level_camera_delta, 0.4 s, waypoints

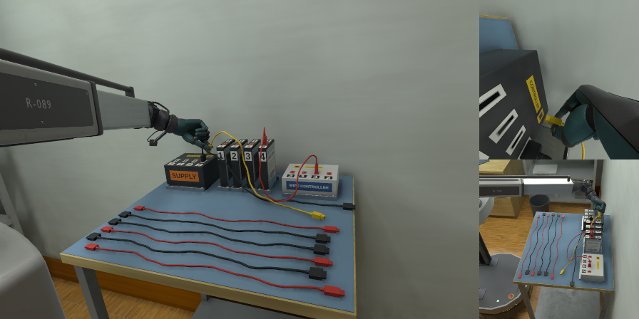R -136 263 974, 71 63 -30, 40 -1 92, 0, tips 13 38 122, 16 60 122, 7 33 70, -8 29 64, -18 31 56. Base. Camera 386, -3 31 95, 100 9 0

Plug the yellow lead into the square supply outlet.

R490505502501507506500t502513495i501489497m500500501r500500499l501500501 B500500500
